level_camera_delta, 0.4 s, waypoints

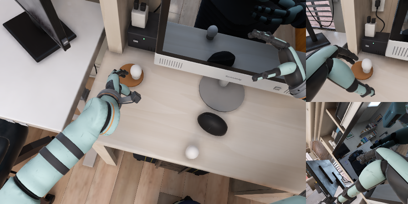R 246 399 284, -100 -5 2, 3 -24 97, 81, tips 13 -10 103, 18 89 104, 3 90 105. L -30 616 318, 57 75 33, 50 1 -87, 70, tips 13 2 105, 18 -81 105, 3 -81 105. Camera 743, 5 92 39, 100 -6 0

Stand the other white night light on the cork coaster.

R500500500500500500500 L587494381498551500500t500501500i500500500m500501500
